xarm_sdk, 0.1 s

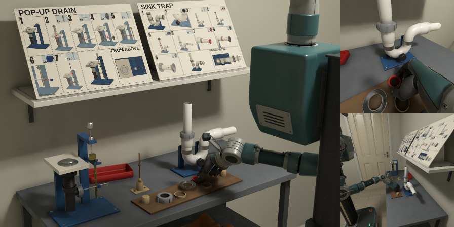R 527 -117 25, 43 39 -82, 67 -74 -1, 22, tips 15 22 124, 15 74 126, 7 43 70, -10 40 63, -22 39 57. Base. Camera -657 998 757, 74 -61 -29, -64 -77 0
arm.set_servo_cartesian([527.5, -117.1, 24.6, -179.6, -35.4, 41.8])
arm.set_gripper_position(194)
arm.move_thumb(15.3, 21.7, 124.2)
arm.move_index(14.9, 73.8, 125.6)
arm.move_middle(6.5, 43.4, 70.4)
arm.move_ring(-9.6, 40.0, 62.6)
arm.move_little(-21.6, 39.4, 56.6)
base.move(0.0, 0.0, 0.0)

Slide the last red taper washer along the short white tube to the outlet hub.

arm.set_servo_cartesian([526.7, -118.3, 39.5, -178.9, -35.6, 41.4])
arm.set_gripper_position(65)
arm.move_thumb(15.4, 24.5, 123.6)
arm.move_index(15.1, 70.7, 125.3)
arm.move_middle(6.5, 43.3, 71.0)
arm.move_ring(-9.6, 40.1, 62.6)
arm.move_little(-21.5, 39.4, 56.5)
